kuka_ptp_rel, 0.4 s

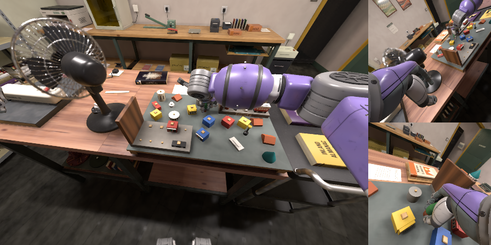R joints 103 26 -95 95 46 -94 119, 569 -100 78, 11 6 -99, 70 -72 3, 13, tips 16 31 124, 24 60 126, 6 58 125, -10 40 63. L joints 116 106 -69 112 112 -80 -20, 331 430 283, 0 0 -100, -87 49 0, 29, tips 15 -24 124, 24 -68 125, 6 -70 125, -10 -40 66. Torso joints 478. Base. Head 0 49. Camera 141 0 465, 66 0 -75, 0 -100 0

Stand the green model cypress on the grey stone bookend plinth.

R: PTP_REL {A1 2.37, A2 -4.30, A3 1.02, A4 7.07, A5 2.06, A6 -3.83, A7 0.66}
R: GRIP(0.0)
R: SET_thumb({thumb_x 0.2, thumb_y -1.4, thumb_z 0.9})
R: SET_middle({middle_x 0.2, middle_y 0.6, middle_z 1.0})
R: SET_ring({ring_x 0.0, ring_y 1.0, ring_z -3.0})
L: PTP_REL {A1 -0.12, A2 -0.02, A3 -0.20, A4 0.05, A5 -0.09, A6 0.18, A7 0.00}
L: GRIP(29.4)
SET_torso({t1 0.9})
